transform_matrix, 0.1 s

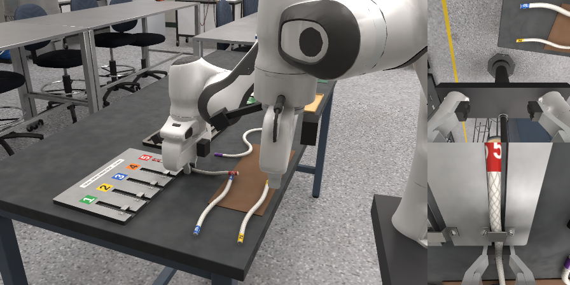R 661 -279 15, -1 0 -100, -18 -98 0, 8. L 409 39 220, 0 0 -100, 0 -100 0, 80. Camera 367 597 511, 23 -88 -42, -97 -25 0
right matrix: 0.985 -0.175 -0.007 0.661 -0.175 -0.985 -0.002 -0.279 -0.006 0.003 -1.000 0.015; gripper: 0.008
left matrix: 1.000 0.000 0.000 0.409 0.000 -1.000 0.000 0.039 0.000 0.000 -1.000 0.220; gripper: 0.080

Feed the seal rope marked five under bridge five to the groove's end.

right matrix: 0.984 -0.175 -0.006 0.662 -0.175 -0.985 -0.002 -0.279 -0.005 0.003 -1.000 0.015; gripper: 0.000
